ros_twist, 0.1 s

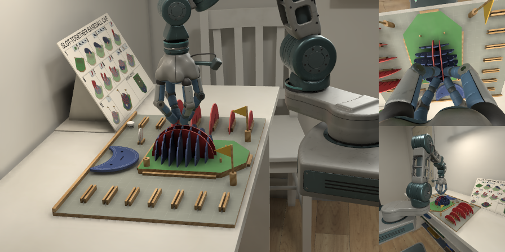R 467 107 893, -1 1 -100, 64 77 0, 18, tips 0 -18 157, 18 0 157, 0 19 157, -18 0 158. Base. Camera -162 1407 1426, 39 -84 -36, -91 -41 -5

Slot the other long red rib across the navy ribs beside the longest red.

twist: {linear: {x: 0.027, y: -0.048, z: 0.012}, angular: {x: -0.01, y: 0.03, z: -0.67}}
gripper: {position: 0.018}
thumb: {thumb_x: 0.000, thumb_y: 0.000, thumb_z: 0.000}
index: {index_x: 0.000, index_y: 0.000, index_z: 0.000}
middle: {middle_x: 0.000, middle_y: 0.000, middle_z: 0.000}
ring: {ring_x: 0.000, ring_y: 0.000, ring_z: 0.000}
cmd_vel: {linear: {x: 0.000, y: 0.000}, angular: {z: 0.00}}
